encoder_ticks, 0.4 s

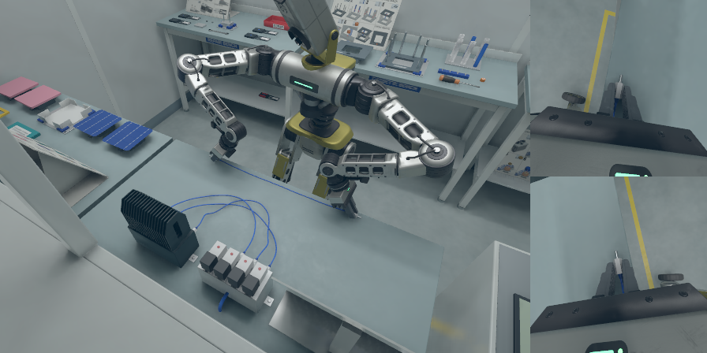R joints 98 32 -126 118 -106 93 169, 365 -239 16, 9 -56 -82, -99 -15 0, 14. L joints 83 65 -111 133 -117 104 170, 279 339 16, -7 53 -85, 99 14 0, 14. Torso joints 407. Base. Camera 939 490 848, -53 -43 -73, -62 78 -1
3168,2412,619,3389,843,3109,3974,14,2995,2783,784,3559,719,3233,3985,14,407,0,0,2048

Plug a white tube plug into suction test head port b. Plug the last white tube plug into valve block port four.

3181,2414,626,3394,854,3118,3963,0,3005,2782,794,3566,732,3245,3980,0,407,0,0,2048
